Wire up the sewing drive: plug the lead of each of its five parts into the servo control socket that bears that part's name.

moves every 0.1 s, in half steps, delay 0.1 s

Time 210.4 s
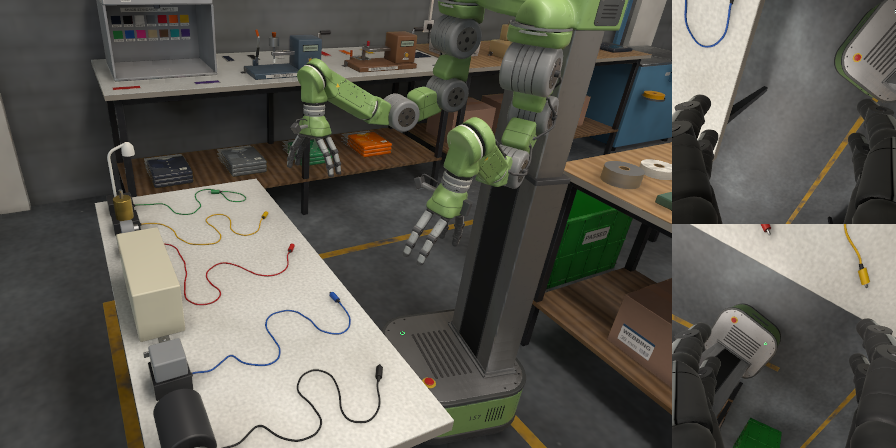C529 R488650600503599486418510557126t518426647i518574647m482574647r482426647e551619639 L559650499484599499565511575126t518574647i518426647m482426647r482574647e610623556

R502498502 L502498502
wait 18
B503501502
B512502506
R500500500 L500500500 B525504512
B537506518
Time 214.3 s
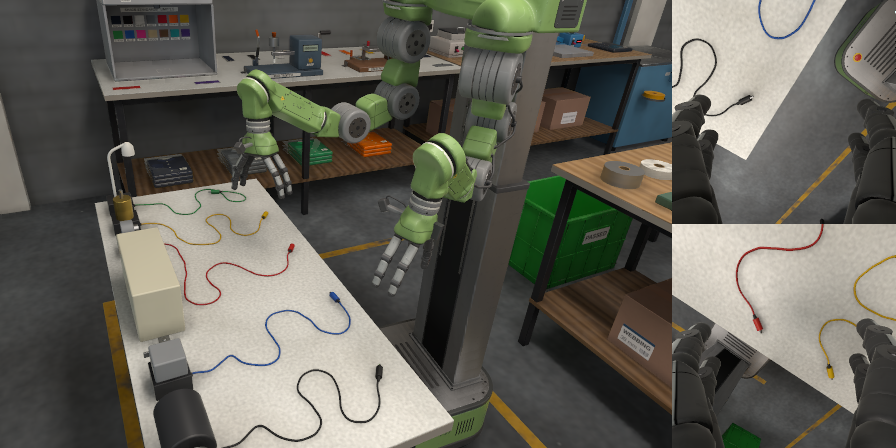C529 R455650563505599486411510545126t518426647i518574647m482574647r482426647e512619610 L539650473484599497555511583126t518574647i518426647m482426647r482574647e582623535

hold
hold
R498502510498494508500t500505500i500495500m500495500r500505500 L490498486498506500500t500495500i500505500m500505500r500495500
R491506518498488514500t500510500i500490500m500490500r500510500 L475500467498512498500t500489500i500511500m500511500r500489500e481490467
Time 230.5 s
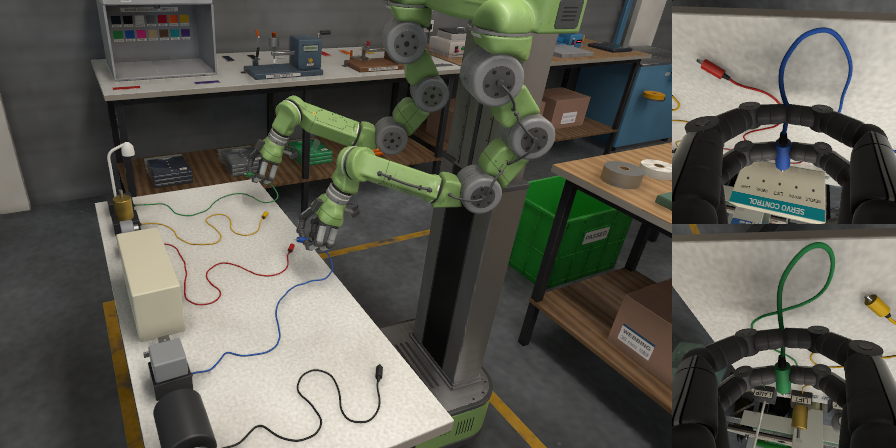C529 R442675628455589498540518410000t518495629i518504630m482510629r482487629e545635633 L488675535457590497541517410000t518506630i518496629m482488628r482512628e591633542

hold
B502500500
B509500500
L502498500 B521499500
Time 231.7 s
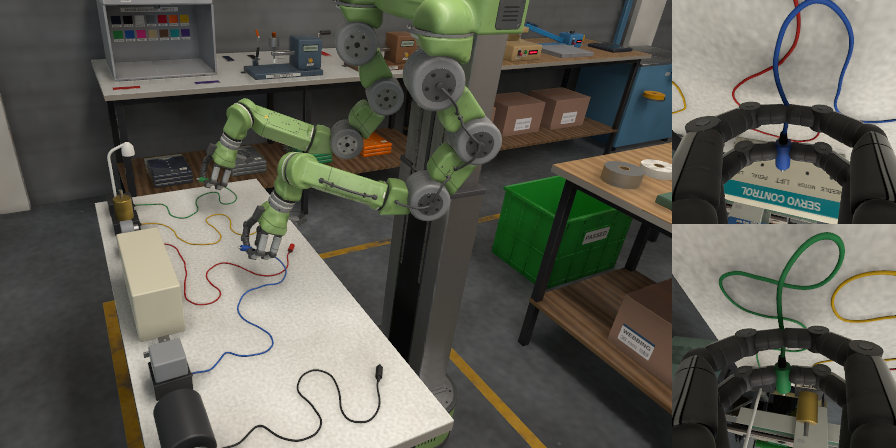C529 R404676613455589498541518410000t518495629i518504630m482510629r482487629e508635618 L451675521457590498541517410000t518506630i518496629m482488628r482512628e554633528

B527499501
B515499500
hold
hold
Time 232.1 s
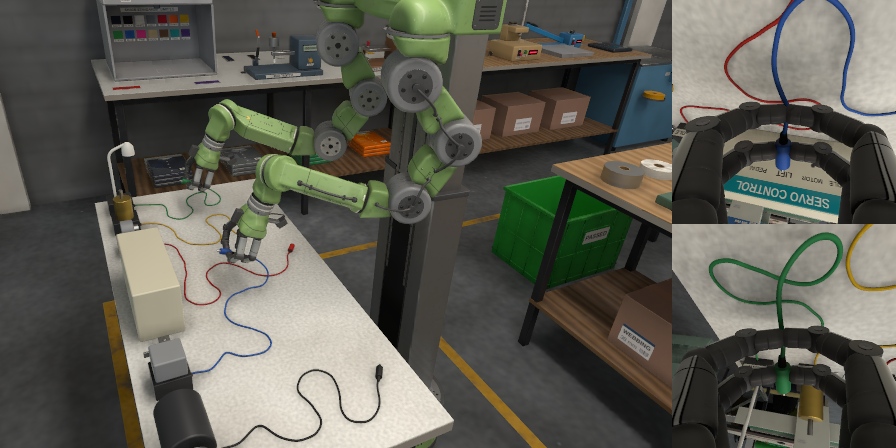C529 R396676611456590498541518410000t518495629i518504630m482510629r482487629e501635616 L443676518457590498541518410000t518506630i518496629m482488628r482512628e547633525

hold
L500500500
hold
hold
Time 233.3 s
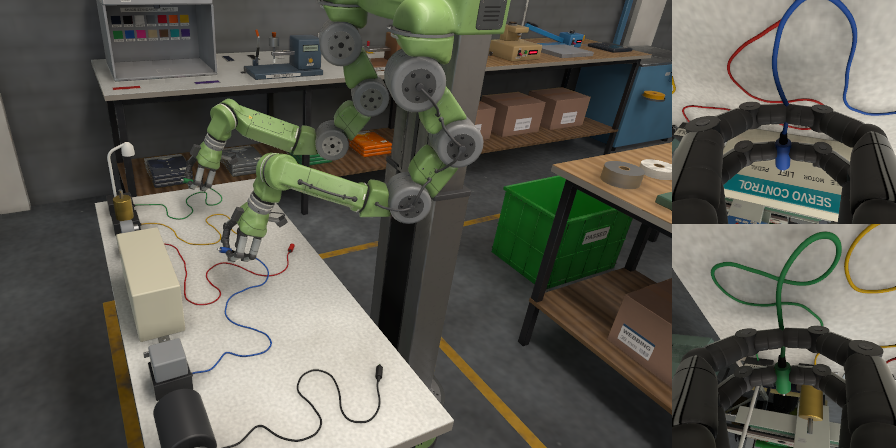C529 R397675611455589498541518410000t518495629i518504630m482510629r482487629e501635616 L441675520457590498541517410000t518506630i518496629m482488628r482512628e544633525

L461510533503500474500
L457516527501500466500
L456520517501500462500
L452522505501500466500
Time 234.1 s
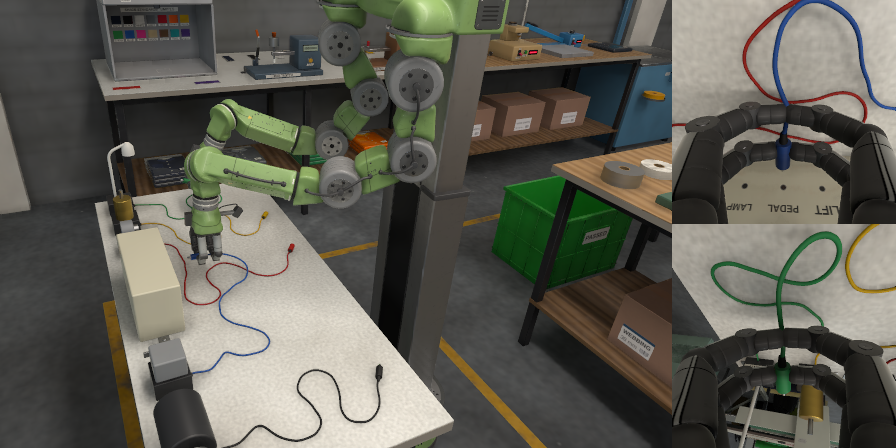C529 R397676611455589498541518410000t518495629i518504630m482510629r482487629e501635616 L424683523496600499545501411000t518506630i518496629m482488628r482512628e503624525

L482510491502500492500
L492506494
hold
hold
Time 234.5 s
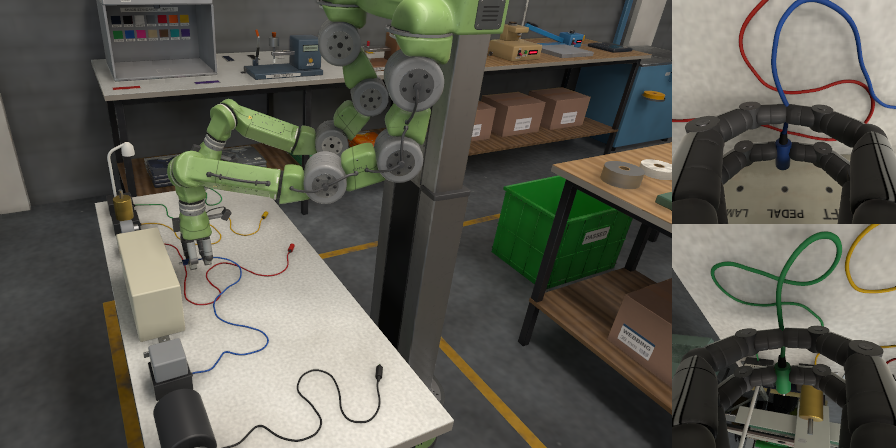C529 R397675611455589498541518410000t518495629i518504630m482510629r482487629e501635616 L421685522500600500545500411000t518506630i518496629m482488628r482512628e498622524

hold
hold
L494496494
L486496488
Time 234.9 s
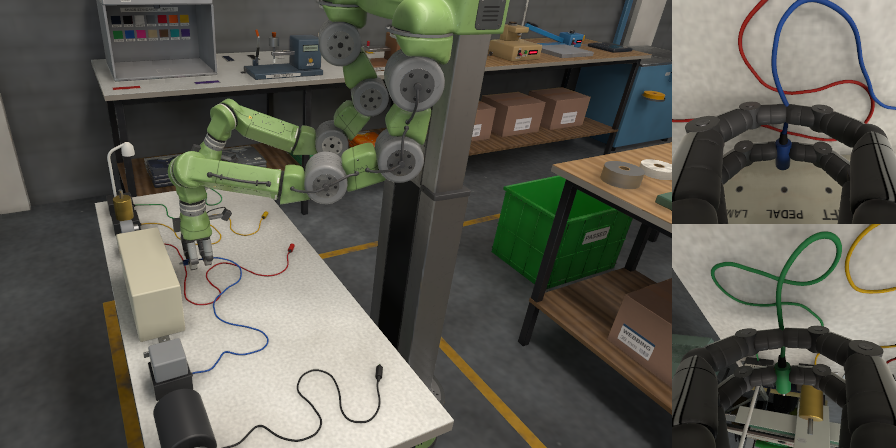C529 R397675611455589498541518410000t518495629i518504630m482510629r482487629e501635616 L421685521500600500545500411000t518506630i518496629m482488628r482512628e498622524

L480496485
L480498487
L484498490500500502500
L490498492
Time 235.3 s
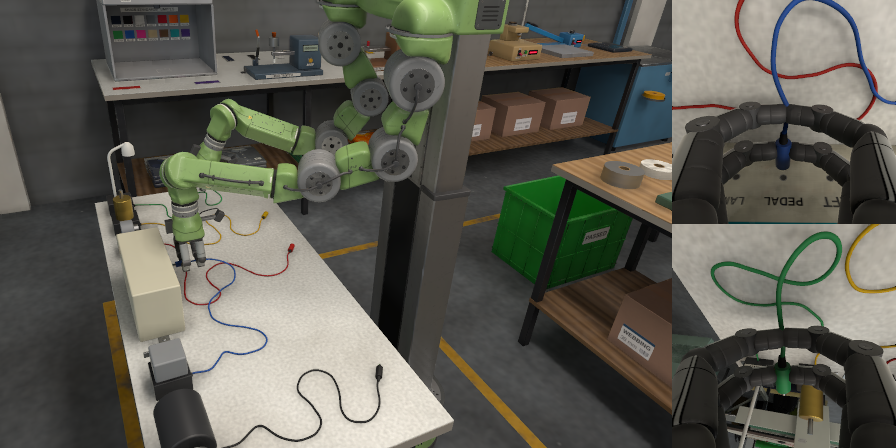C529 R397675611455589498541518410000t518495629i518504630m482510629r482487629e501635616 L417684519500600500545500411000t518506630i518496629m482488628r482512628e494621523

L494498494
L492496496
L492498496
L494500496
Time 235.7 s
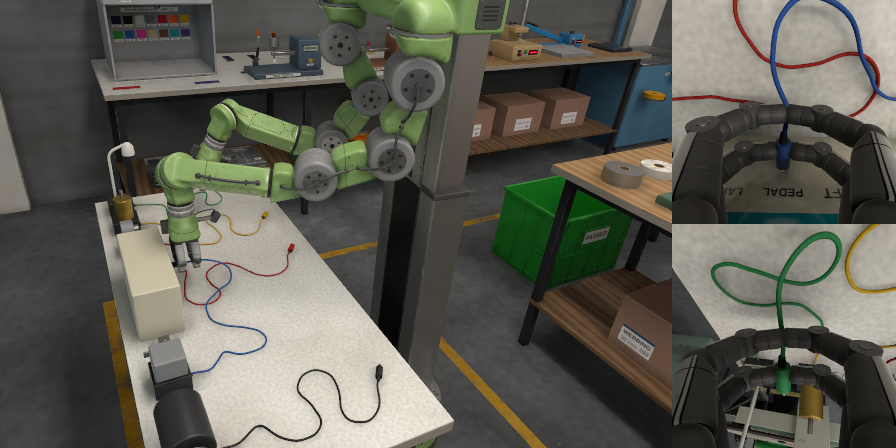C529 R397675611455589498541518410000t518495629i518504630m482510629r482487629e501635616 L415684518500600500545500411000t518506630i518496629m482488628r482512628e492620522

L492498494
L490498494
L486496492
L482496489
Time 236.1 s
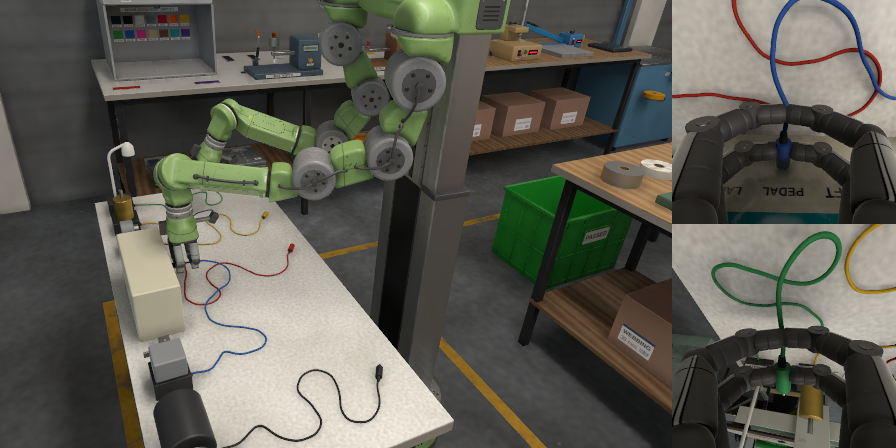C529 R398675611455589498541518410000t518495629i518504630m482510629r482487629e501635616 L414684518500600500545500411000t518506630i518496629m482488628r482512628e491619522

L480496489
L478496487
L476494487
hold
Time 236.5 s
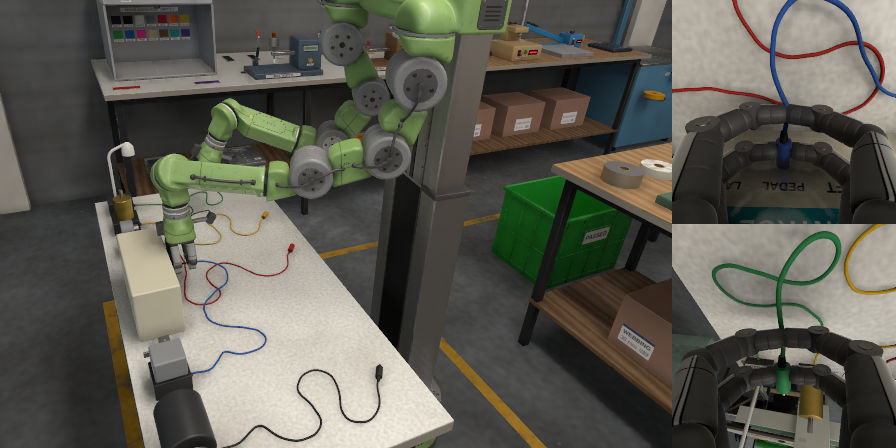C529 R398675611455589497541518410000t518495629i518504630m482510629r482487629e501635616 L413685517500600500545500411000t518506630i518496629m482488628r482512628e489619522

L488496492m500525483
L492496494
hold
L492496496
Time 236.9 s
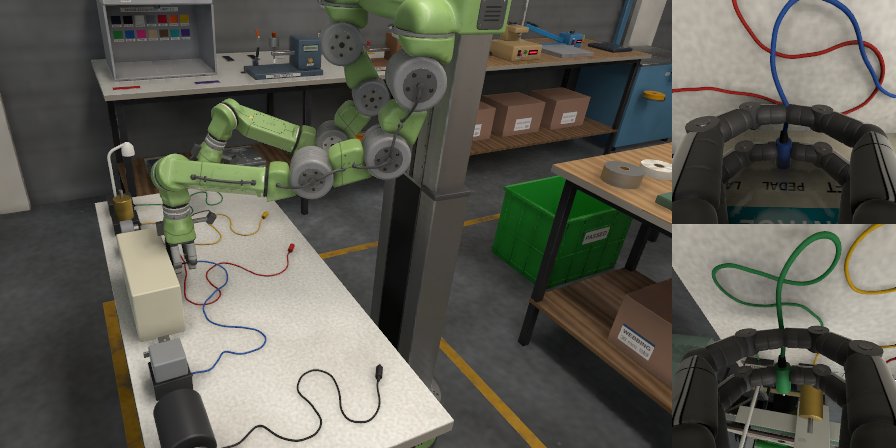C529 R398675611455589498541518410000t518495629i518504630m482510629r482487629e501635616 L413685517499600500545500411000t518506630i518496629m482488628r482512628e489619522

hold
hold
L496496498t500484488i500524481m500523485r500477485
L500498500t500494494i500511491m500513493r500487493
Lt500506500i500494499m500501500r500499500
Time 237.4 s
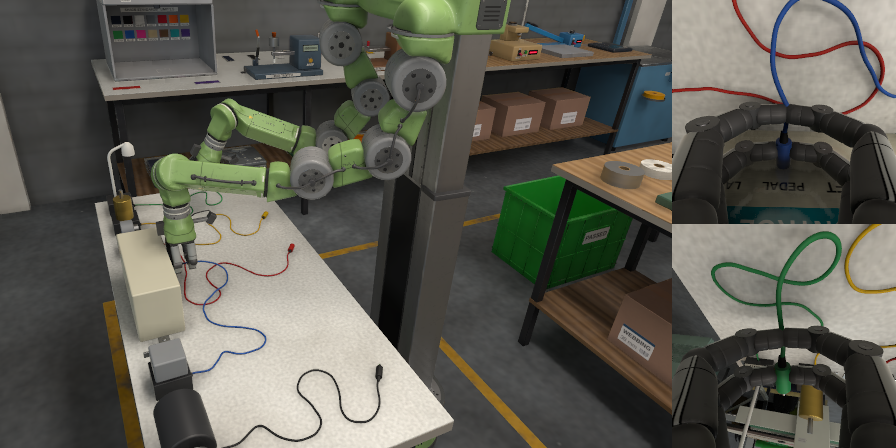C529 R397675611455589498541518410000t518495629i518504630m482510629r482487629e501635616 L413684517499600500545500411000t518506630i518496630m482488629r482512629e490619522

Lt500510501i500487501m500495502r500505502
Lt500511501i500485502m500494502
Lt500508501m500494502r500504502
L504494500t500502500i500496501m500497501
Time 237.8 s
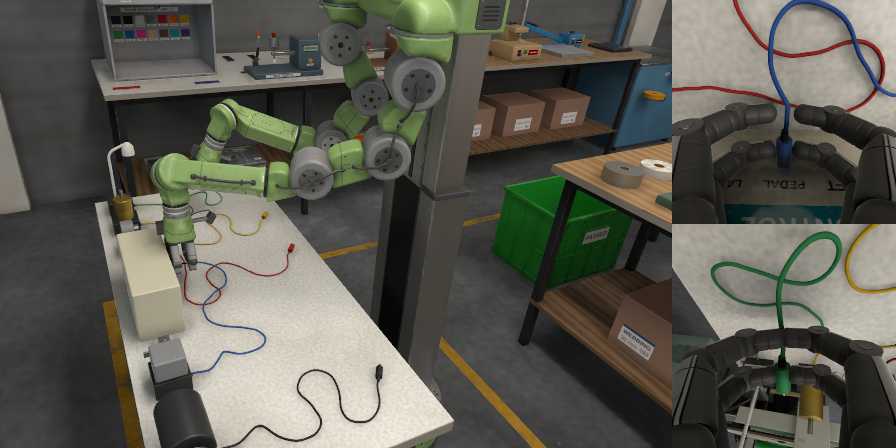C529 R397676611455589498541518410000t518495629i518504630m482510629r482487629e501635616 L412685517499600500545500411018t518518631i518483631m482483631r482516631e490619522

L506486502i500501500m500499500r500501500
L508480502t500498500m500501500r500499500
L512474504502500502500t500502500i500498500m500498500r500502500
L520464509502506506500t500507500i500493500m500494500r500507500
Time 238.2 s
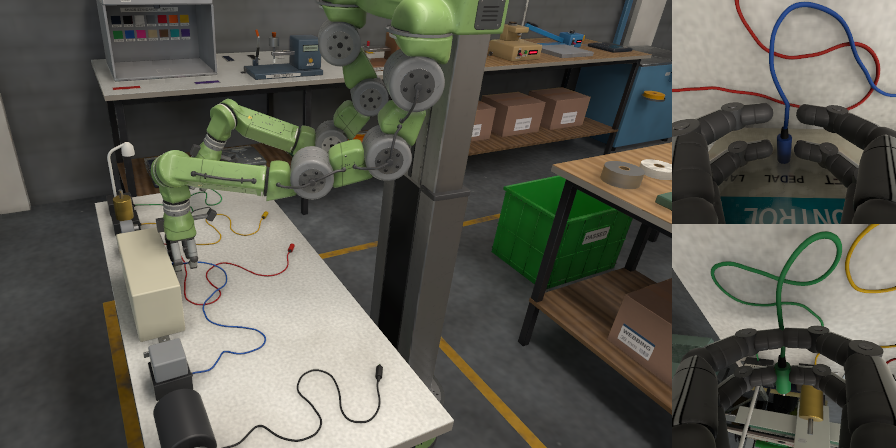C529 R397675611455589498541518410000t518495629i518504630m482510629r482487629e501635616 L413681517499600500545501411018t518517631i518483631m482483631r482517631e491619522

R502498496 L536460515500512510500
R507494482498500504500 L549462523500524516500m500495500
R513488464494498506500 L561468530497534524500
R520482443490498508500 L569474534495544528500e614530511
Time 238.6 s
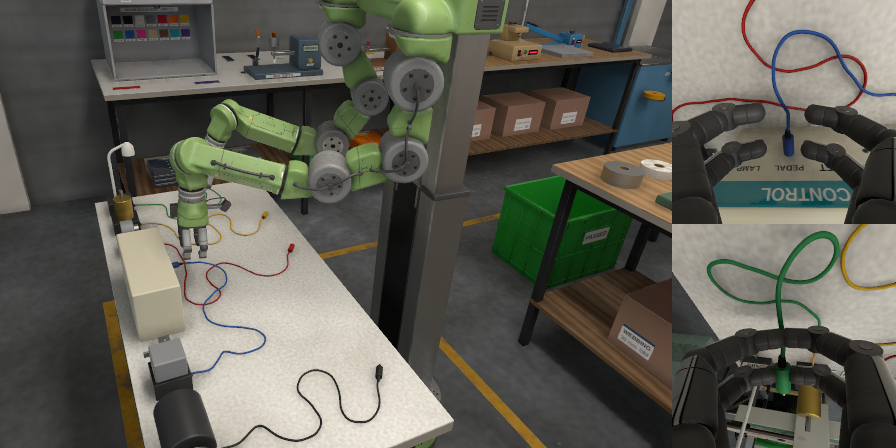C529 R398675607454589496541517410000t518495629i518504630m482510629r482487629e503635616 L421673522487599501530505405031t518524631i518477631m482476631r482524631e506623524

R526480423486498510500 L573480536493550530500e620528509
R535480403482496509500 L569486536491552530500e620522505
R543484391482494505500 L567492534489552528500
R549484385482494499500 L561492534485554526500
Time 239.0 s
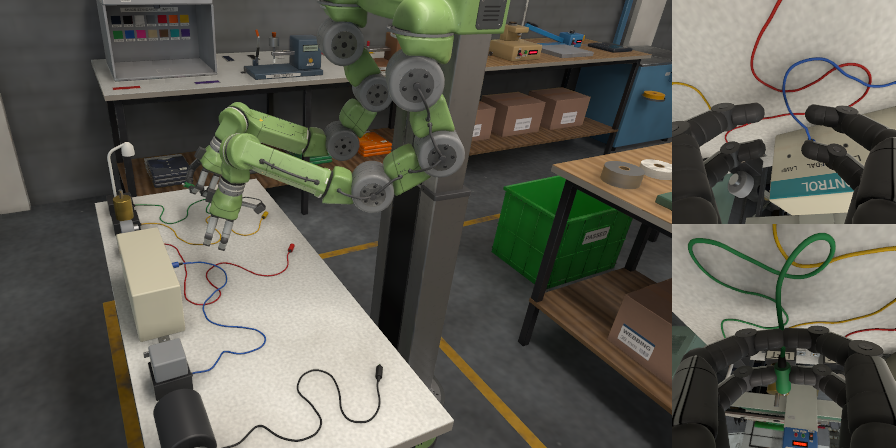C529 R404671589449585485542510410000t518495629i518504630m482510629r482487629e508635618 L435670529467594503494501400032t518524631i518476631m482476631r482524631e531628525

R553492383482496493500 L559494534481554521500
R555498382482496487500 L555496532479554517500
R553504381487494482500 L553498532480556513500
R545512381493494474500 L549502529478556509500
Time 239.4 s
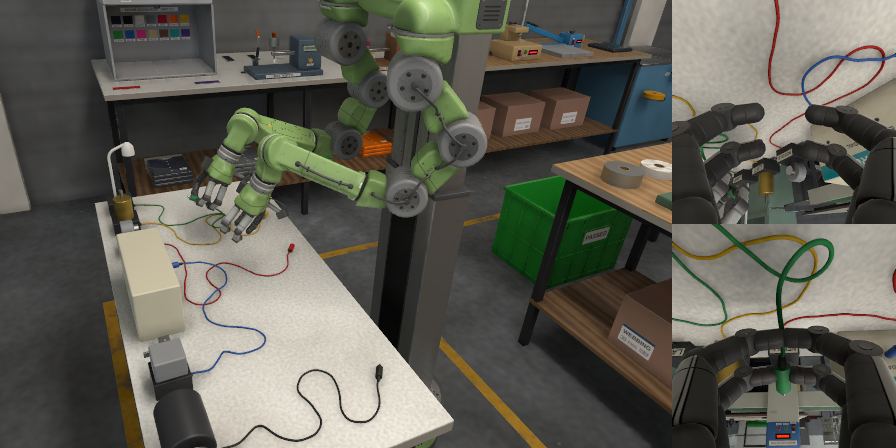C529 R415670564456586475544497410000t518495629i518504630m482510629r482487629e507636618 L446669536456590505457484411032t518524631i518476631m482476631r482524631e548629524

R533520383497494466500 L547502529476556503500e542500489
R515526390503494460500 L543504527476556497500e526506491
R499530402507494458500 L541506527476556493500e514508492
R486530420511496460500 L541510527476554489500e504502492
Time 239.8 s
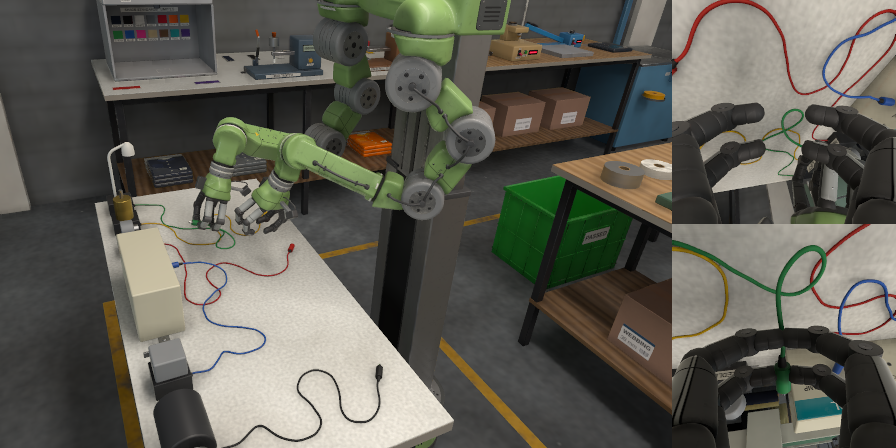C529 R420676542480595476545487412000t518495629i518504630m482510629r482487629e490634605 L455669542458591507427471439032t518524631i518476631m482476631r482524631e555630522

R478530437511498464500 L543514529478554483500e494502494
R473528453511498470500 L543514531479552479500e486498498
R473526465509498476500 L543516531481552477500e480496499
R477518477506498484500 L539518527485548478500
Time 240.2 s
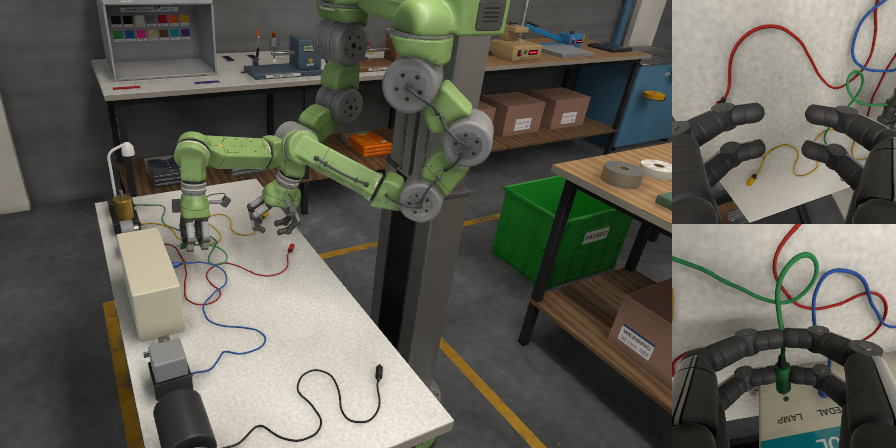C529 R415682531502599484543485411000t518495629i518504630m482510629r482487629e473627591 L464673547473596505407475475032t518524631i518476631m482476631r482524631e553629521

R480514487504498490500 L537522525487542476500
R490508496 L533522523489536478500
L529522519491532480500
R502498502 L524524515495526482500
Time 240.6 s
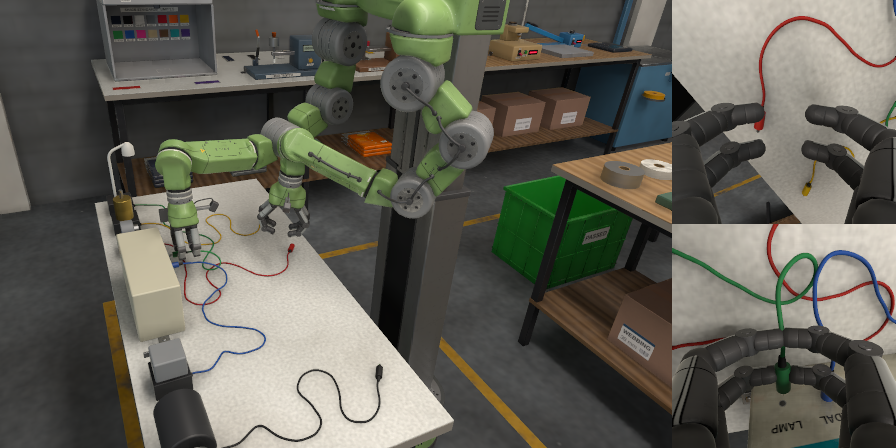C529 R413685529507599486544484411000t518495629i518504630m482510629r482487629e468625587 L471677551488599503401488500032t518524631i518476631m482476631r482524631e550628522

L520524515496520484500
L514522510496514488500
L510518506498510492500
L506512504500506496500
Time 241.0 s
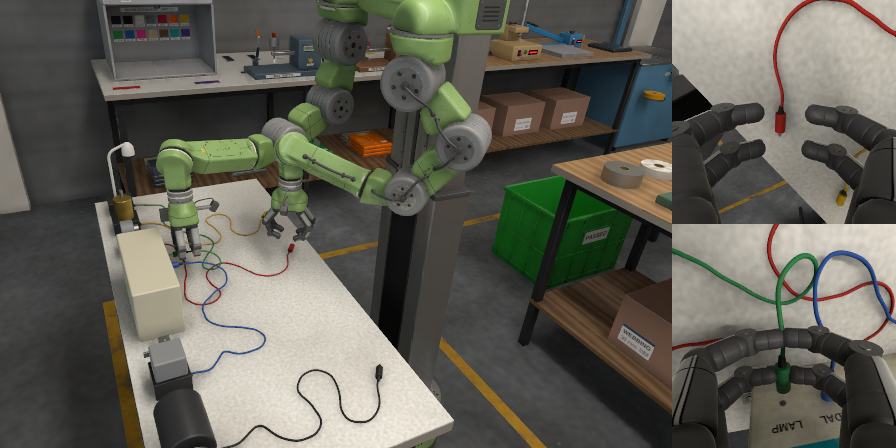C529 R413684529506599486544484411000t518495629i518504630m482510629r482487629e468625587 L475682554499600500401499514032t518524631i518476631m482476631r482524631e546627523

L504504502
hold
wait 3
R500500502 L500500502
hold
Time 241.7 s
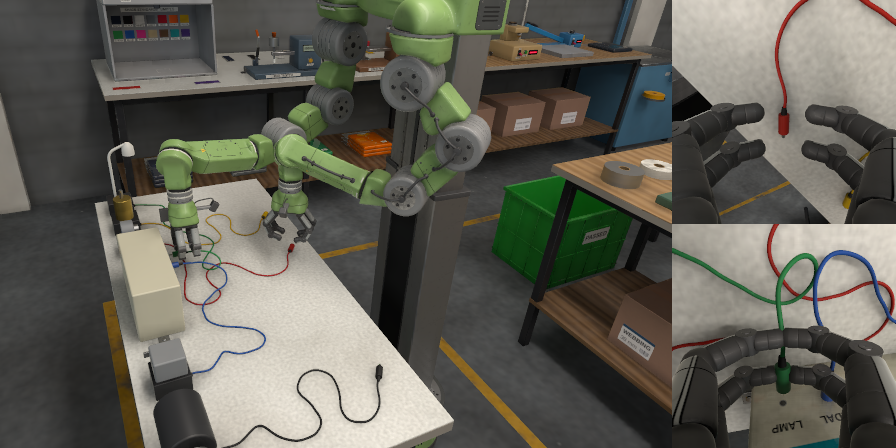C529 R413684529506599486544484411000t518495629i518504630m482510629r482487629e468625587 L475683554499600501401499515032t518524631i518476631m482476631r482524631e546627523

hold
hold
L502514502498500500500t500495500i500505500m500505500r500495500
Ri500474477 L502532504t500494498i500507497m500507497r500493497
L502542504t500497500i500502500m500502500r500498500
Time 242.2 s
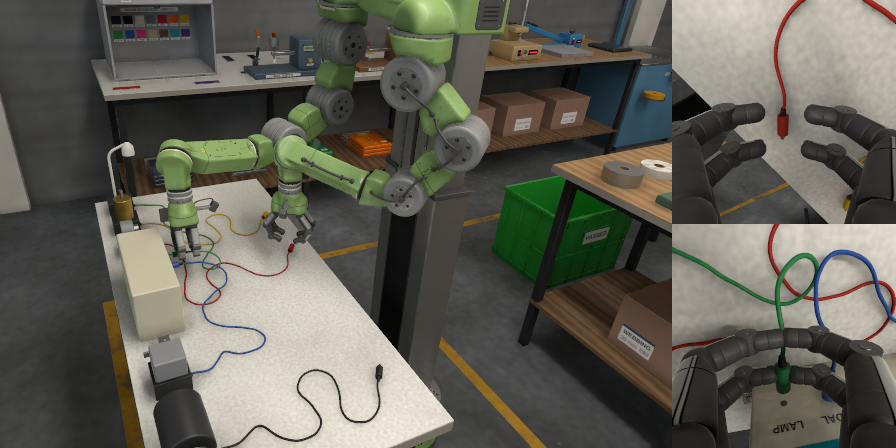C529 R413685529506599486544484411000t518495629i518504630m482510629r482487629e468625587 L475686554500600500401500516025t518520630i518480630m482479630r482521631e545629523

L502542502t500498499i500504498m500504498r500495498
R496498500500500498500 L502538500500498500500t500494497i500511495m500512495r500488495
R492496498 L502532500t500498501i500503501m500503501r500497501
R490496496500502498500 L500524502500500500500t500498501i500502502m500503502r500497502
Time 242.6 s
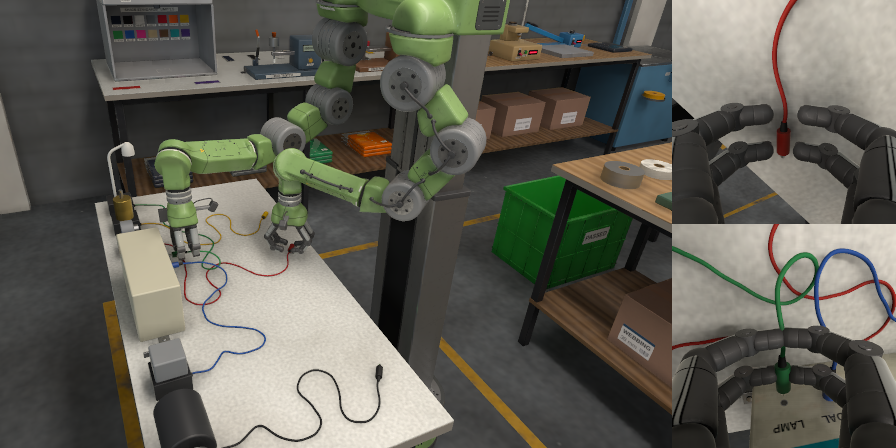C529 R412684529507599486543484411000t518495629i518504630m482510629r482487629e467624587 L475694554500600500401500515012t518516628i518487627m482488627r482512627e545631523

R490498496 L502518500t500499502i500501503m500501503r500499503
R492500496 L502508500t500497500i500503501m500504501r500496501
R492498496 L502502500t500496500i500504500m500500501r500495500
R494498496 Lt500495500i500504500m500499500r500501500
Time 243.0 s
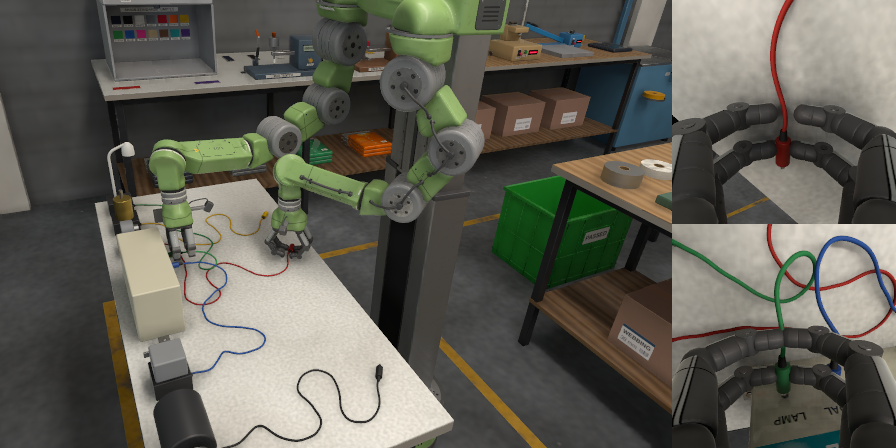C529 R410684528508599486542484411000t518495629i518504630m482510629r482487629e465623585 L475696554500600500401500515009t518514630i518488630m482487631r482512631e545632523

R492498496 Li500505501
R490498496 Lt500496501
R486498494 Lt500496500i500505500
R484496494 Lt500496500i500506499
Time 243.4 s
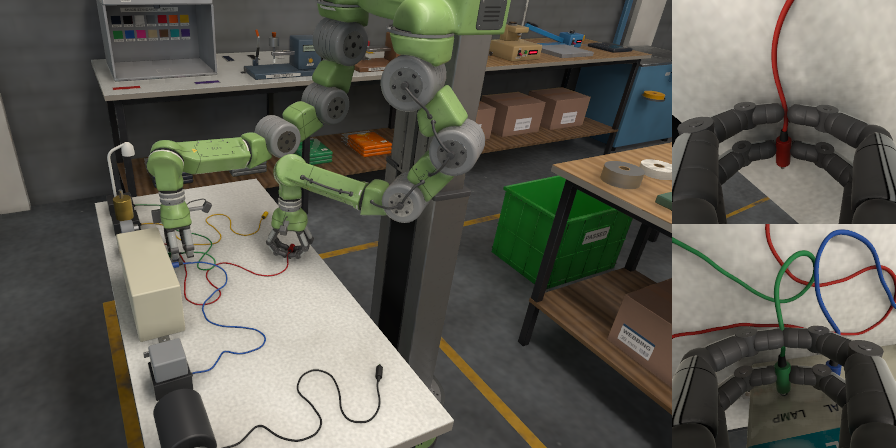C529 R409685528508599486542484411000t518495629i518504630m482510629r482487629e464622585 L475696554500600500401500515001t518509631i518492631m482486630r482514630e545632523

R480496491 Lt500496499i500506499
R478496491 Lt500495499i500506499
R474496489 L498502500t500495496i500509494m500507497r500493497
R474496489 Lt500488490i500520484m500519489r500482489
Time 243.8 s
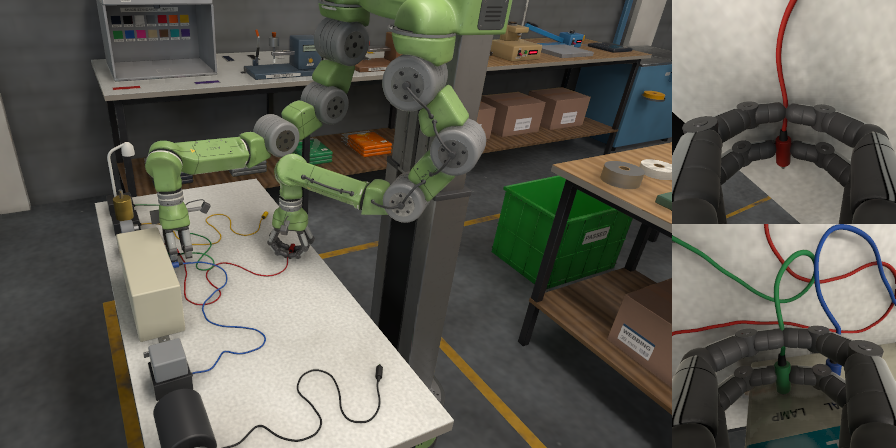C529 R408685527508599486542484411000t518495629i518504630m482510629r482487629e463622584 L475696555500600500401500515000t518508632i518494633m482486630r482514630e545632523

Lt500482484i500528474m500527480r500473480
R486498494m500475482 L496498498t500481484i500529474m500527480r500473480
R490498496 L496492498
R490498496 L496484498t501481485
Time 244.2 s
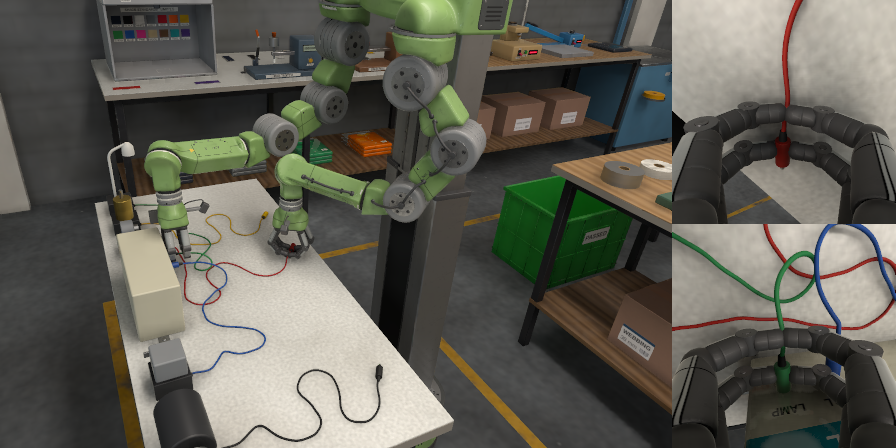C529 R407685527507599486542484411000t518495629i518504630m482510628r482487629e462621584 L475696555500600500401500515000t518507630i518495631m482487630r482511629e545632523

L496478500
L498474500
L500472498
L500474498
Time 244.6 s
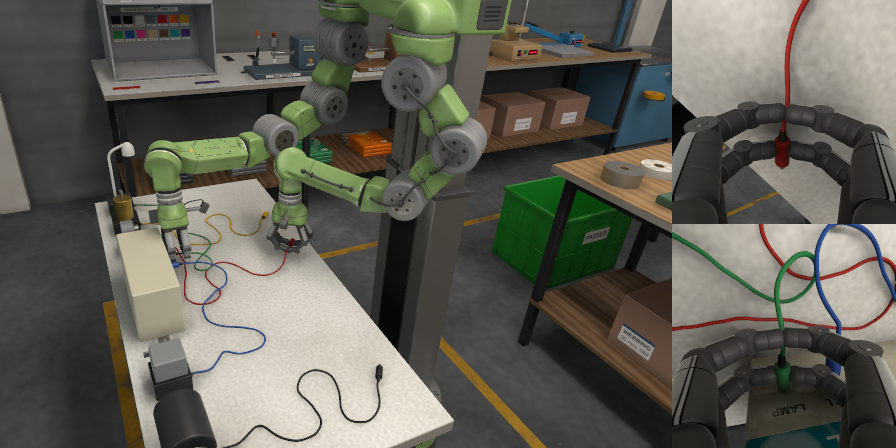C529 R407685527508599486542484411000t518495629i518504630m482510628r482487629e462622584 L475691555500600500401500515000t518507630i518495631m482487630r482511630e545630523

L496480498
L496490500
hold
hold
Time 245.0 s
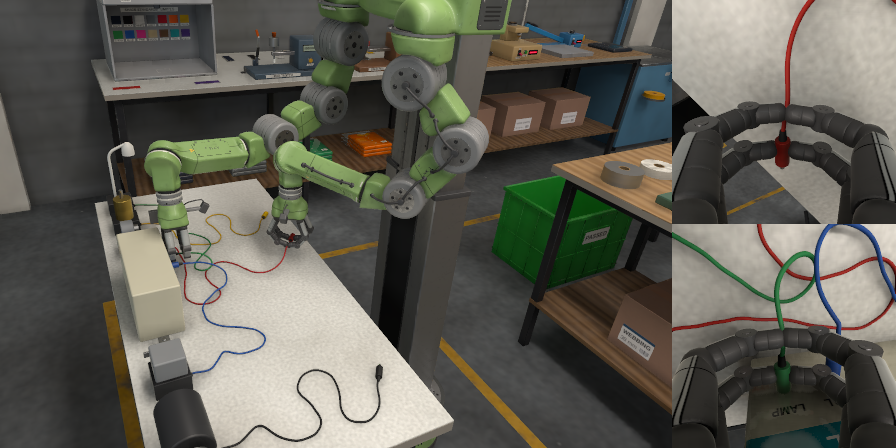C529 R407685527508599486542484411000t518495629i518504630m482510628r482487629e462622584 L475688555500600500401500515000t518507630i518495631m482487630r482511630e545630523

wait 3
L498502498
hold
hold
L498500498
hold
hold
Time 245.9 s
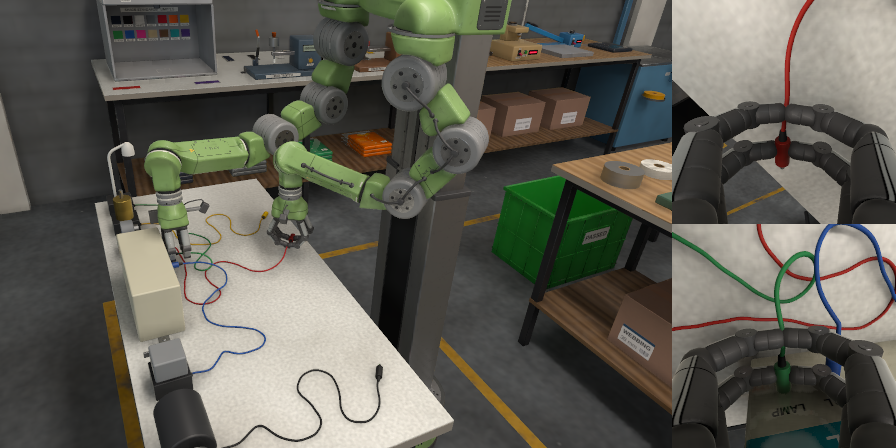C529 R407685527508599486542484411000t518495629i518504630m482510628r482487629e462621584 L475688554500600500401500515000t519507630i518495631m482487630r482511630e545630523

hold
hold
hold
R494498498t500514489i500476480m500477484r500525483 L494492492502492504500
R500498500500500500500t500505495i500489490m500488493r500515492 L489484482502484510500
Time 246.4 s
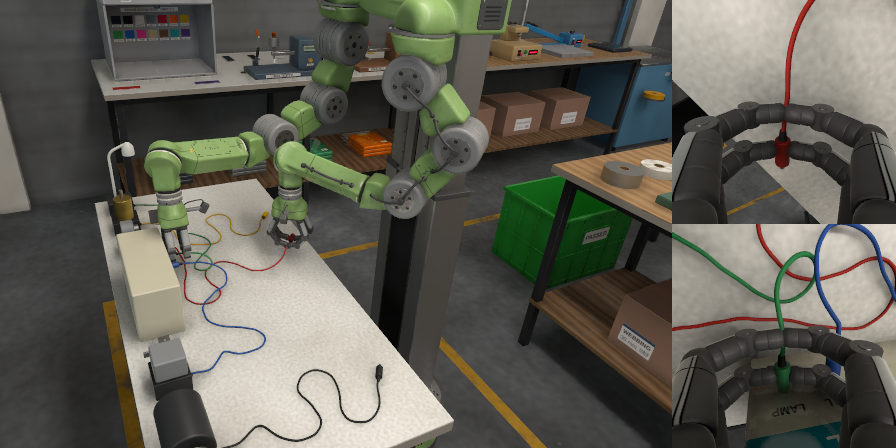C529 R408684527507599486542484411000t518495629i518504630m482510628r482487629e463622584 L475688554499600500401499513000t519507630i518495631m482487630r482511630e546630523

Rt500493500i500506498m500501500r500502499 L485476472504474516500
Rt500489502i500512500m500506502r500497501 L483470464503468520500
Rt500489503i500513501m500507502r500497501 L481464455505458522500
R502498500500500500500i500510501m500506502r500497501 L479460449509452524500
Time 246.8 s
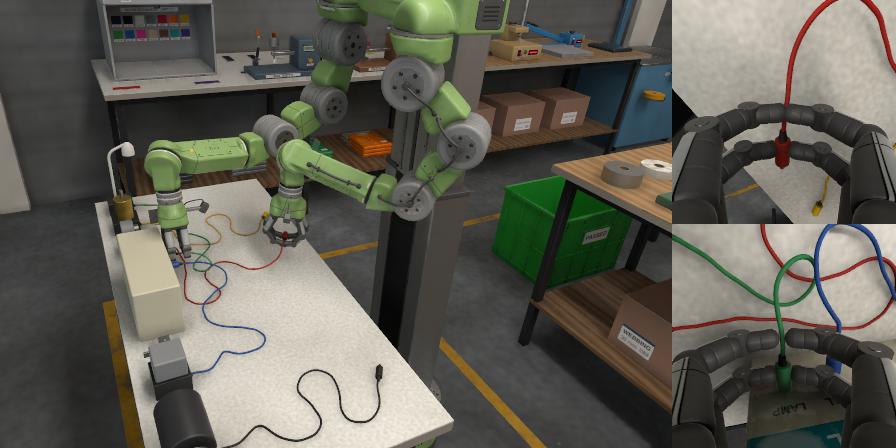C529 R407684527507599485542484411013t518485630i518513630m482515630r482484630e463622584 L470682547486599501401486491000t519506630i518495631m482487630r482511630e552630521

R504496502t500498501i500504501m500503501r500498501 L478462445511448526500
R504490504i500500501m500501500 L478464443511446524500
R504480506t500501500m500499500r500500501 L478468443513446520500t500482486
R506472508t500498500i500502500m500502500r500498500 L480472441513444518500
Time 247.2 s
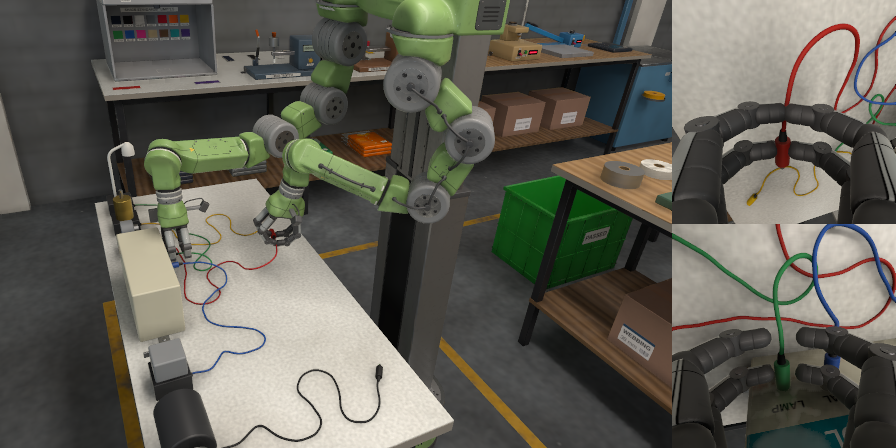C529 R408683527508599486542484411019t518483631i518517631m482518631r482483631e463622584 L466675536470596502413474458000t519506630i518495631m482487630r482511630e558630522

R516466514498506504500t500493500i500507500m500507500r500493500 L480478441516444514500
R531462525496514508500 L478482439516444512500
R545462535492526512500m500505500r500495500 L480488439518442509500
R553466546488534516500 L480494439516442504500
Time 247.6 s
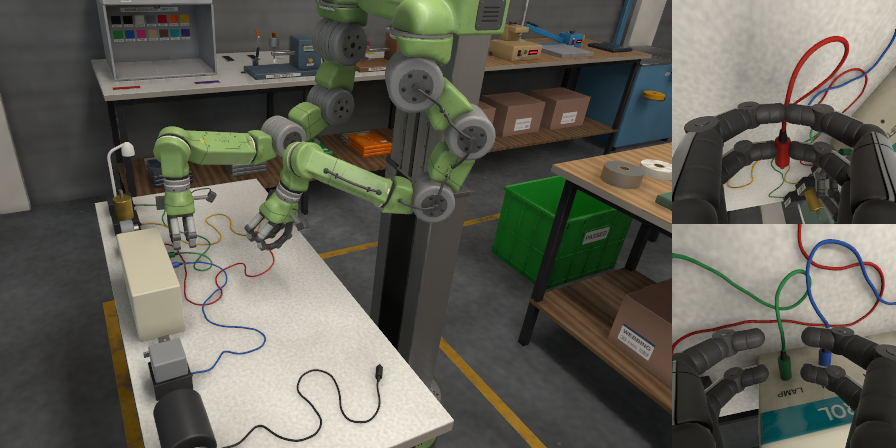C529 R411676530502598483537483409030t518477631i518523631m482523631r482477631e468623588 L461671524461592499440474425000t519506630i518495631m482487630r482511630e560632525

R556474554483544518500 L478500441516442498500
R558480560481550517500 L474504439516442496500
R556486564480554515500e604532583 L468508439518442493500
R552490564480556511500e598520581 L466512439516444488500
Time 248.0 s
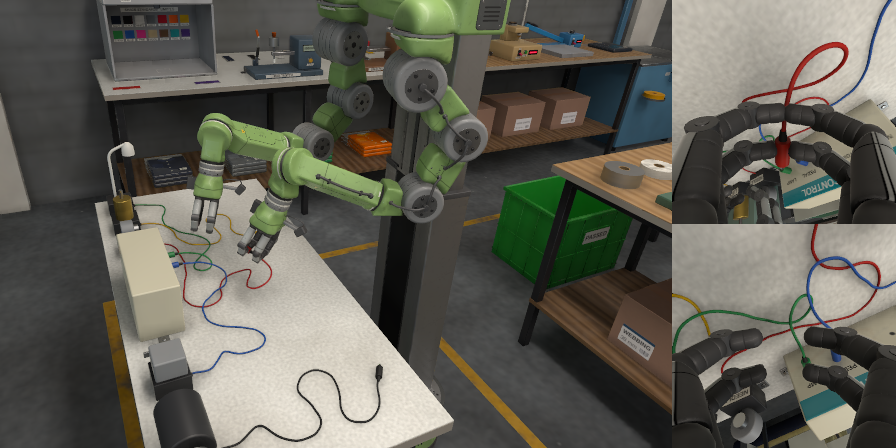C529 R423670543481594473505473404032t518476631i518524631m482524631r482476631e492634607 L455672509464593495480487403000t519506630i518495631m482487630r482511630e550634527

R548492565480558503500 L462512441514446484500
R544494565480558497500 L460516443515448480500
R538496567484558492500 L457518449513452478500
R532498567486556488500 L457522453511458478500
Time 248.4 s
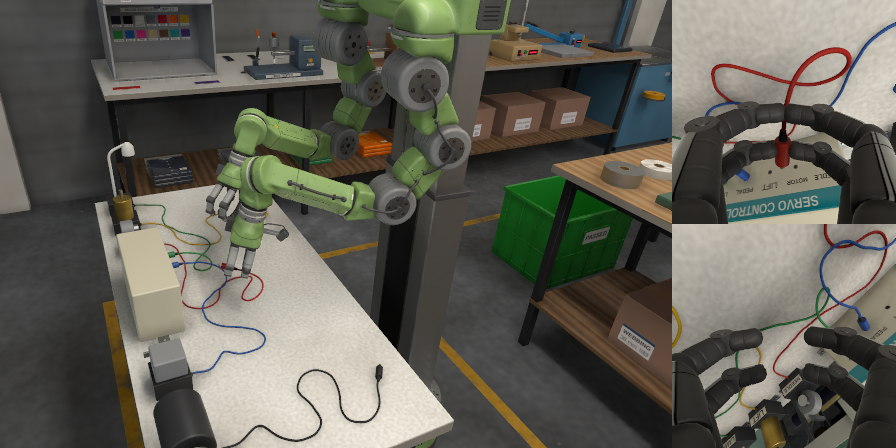C529 R431669554470590470472461412032t518476631i518524631m482524631r482476631e505636618 L448675499477597495512498401000t519506630i518495632m482487630r482511630e536634524

R528500565491556482500 L459522459509464480500
R526502563493556480500 L461522465509470480500
R524504563497556478500 L465522471507476482500
R522506563499556476500 L469520477504482484500
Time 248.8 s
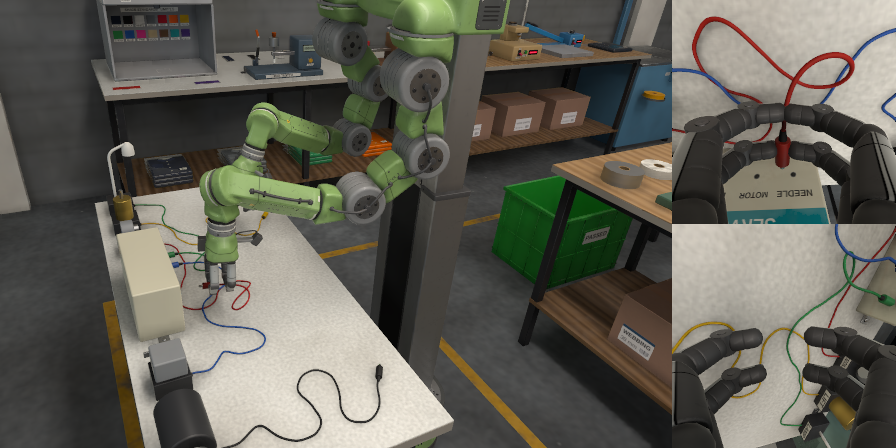C529 R437669569471593477432463437032t518476631i518524631m482524631r482476631e516635625 L439680490495600498538500407000t519506630i518494632m482487630r482511630e514630516

R522508561501554474500 L474518483504488488500
R524510561501554474500 L480512487502492492500
R526514561503554474500 L490508494
R526516559505552476500 L498500498500498500500
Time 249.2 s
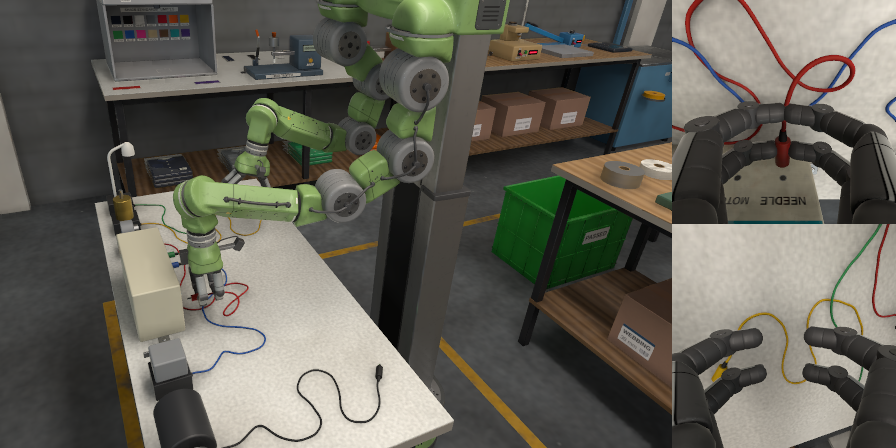C529 R442672582481597486407478469032t518476631i518524631m482524631r482476631e519633625 L434684487502600500544499410000t519506630i518494632m482487630r482511630e506628513

R526518555507548478500 L502500502
R525520549507544480500
R523524543506538484500
R521526537506534486500
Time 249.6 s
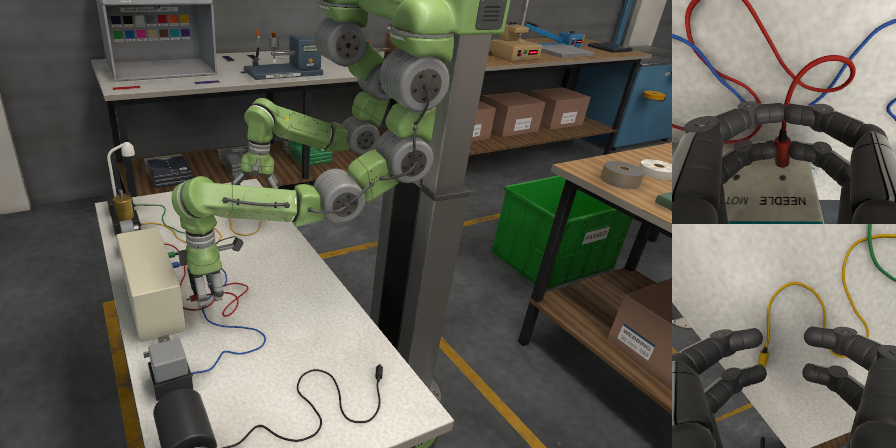C529 R447675591491599494400491497032t518476631i518524631m482524631r482476631e521632624 L434684487501600500544500410000t519506630i518494632m482487630r482511630e506628513

R517526531506528488500
R515526524506522490500
R513524520504516492500
R512520514502512496500
